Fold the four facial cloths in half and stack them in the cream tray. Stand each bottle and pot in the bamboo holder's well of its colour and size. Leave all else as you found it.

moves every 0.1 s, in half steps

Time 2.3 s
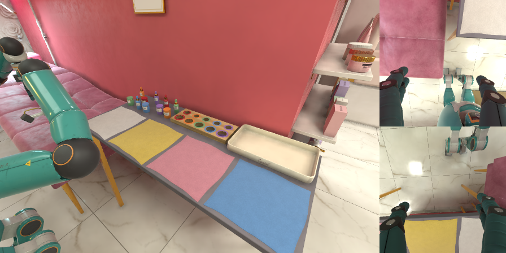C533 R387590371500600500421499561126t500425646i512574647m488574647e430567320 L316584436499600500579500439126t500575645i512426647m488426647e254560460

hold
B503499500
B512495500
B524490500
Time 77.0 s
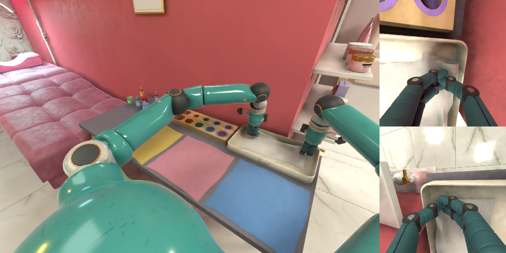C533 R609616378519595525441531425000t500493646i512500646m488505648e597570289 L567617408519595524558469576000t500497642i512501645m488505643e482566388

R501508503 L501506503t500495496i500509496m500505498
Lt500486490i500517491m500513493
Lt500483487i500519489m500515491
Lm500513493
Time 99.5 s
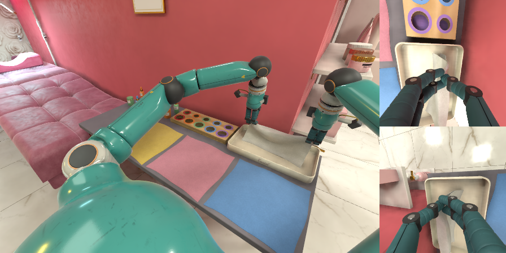C533 R602594368519595524441530425000t500494646i512500646m488505647e598559283 L559595401515597518560477577000t500505646i512495648m488501645e478555388

R479462473 L477464472503498499500
R480466471497500501500 L478464471
R479470469 L474468469
R475472467 L473472466500500500500
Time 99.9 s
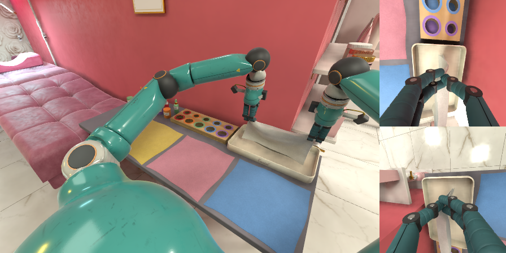C533 R597586361518596523441529425000t500494646i512500646m488505647e599556279 L553587393515597519559476577000t500505646i512495648m488501645e473551389

R474476465 L472474466501500498500
R472482464e502484475 L470480463e473480506
R471486461497500501500 L470486463501500498500
R471490461 L471488461
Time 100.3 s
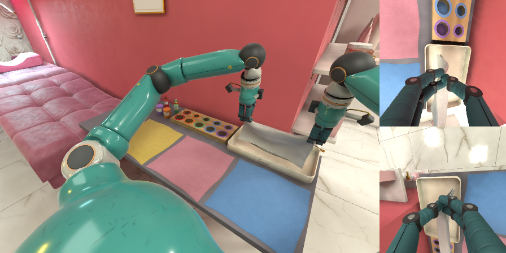C533 R591582354518596523441529424000t500494646i512500646m488505647e599553274 L548583386517597520558474577000t500505646i512495648m488501645e468547391

R474494465 L472492464
R476498470 L476496470502500501500
R481500474 L479500473
R486502478 L484500477
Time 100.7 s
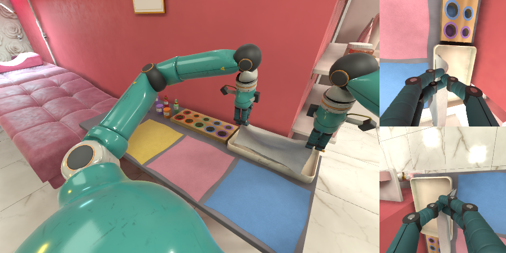C533 R586581347518596522441529424000t500494646i512500646m488505647e600553269 L542582379517596522558473576000t500505646i512495648m488501645e465545392

R489500484 L488500484
R492500488 L490502487
R494500493
hold
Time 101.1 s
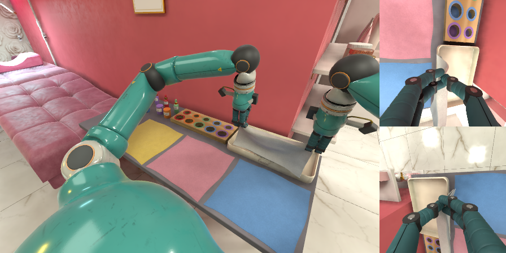C533 R584581345518596522441528424000t500494646i512500646m488505647e601553267 L540582377517596521558473576000t500505646i512495648m488501645e464545392

hold
L500500500
hold
L500500500501500498500
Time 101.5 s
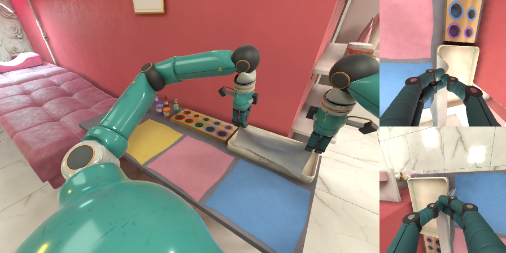C533 R584581345517596522441528424000t500494646i512500646m488505647e601553267 L540582377516596521558473577000t500505646i512495648m488501645e464545392

hold
hold
hold
hold
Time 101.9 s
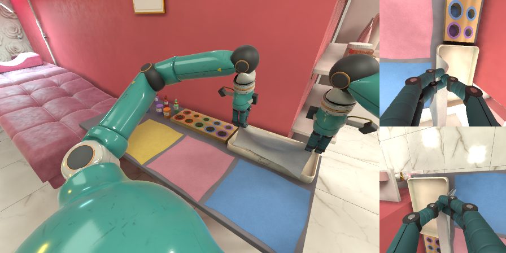C533 R584581345517596522441528424000t500494646i512500646m488505647e601553267 L540582377517596522558472576000t500505646i512495648m488501645e463545392

hold
hold
hold
hold
